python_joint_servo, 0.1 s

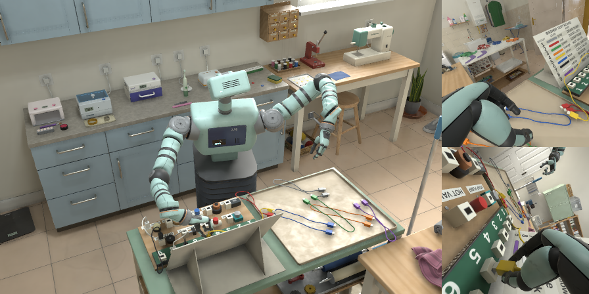R joints 73 37 -21 51 129 -102 -57, 661 -163 75, 27 29 -92, -18 95 25, 6, tips 10 27 105, 13 53 106, 6 38 53. L joints 59 130 -41 120 155 -49 31, 426 332 247, 0 -50 -87, -100 0 0, 15, tips 12 -20 104, 13 -59 105, 6 -36 62. Torso joints 184. Base. Camera 1917 -264 1320, -83 11 -55, 14 99 -2
right.servo_j([1.279, 0.644, -0.368, 0.886, 2.251, -1.784, -0.987])
right.gripper.move(0.006)
right.move_thumb(0.010, 0.027, 0.105)
right.move_index(0.013, 0.053, 0.106)
right.move_middle(0.006, 0.038, 0.053)
left.servo_j([1.025, 2.277, -0.712, 2.096, 2.706, -0.848, 0.538])
left.gripper.move(0.015)
left.move_thumb(0.012, -0.020, 0.104)
left.move_index(0.013, -0.059, 0.105)
left.move_middle(0.006, -0.036, 0.062)
torso.move(0.184)
base.move(0.000, 0.000, 0.000)

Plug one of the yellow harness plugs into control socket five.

right.servo_j([1.288, 0.642, -0.371, 0.869, 2.247, -1.790, -0.994])
right.gripper.move(0.000)
right.move_thumb(0.011, 0.036, 0.103)
right.move_index(0.013, 0.045, 0.104)
left.move_thumb(0.013, -0.020, 0.104)
left.move_middle(0.005, -0.037, 0.061)
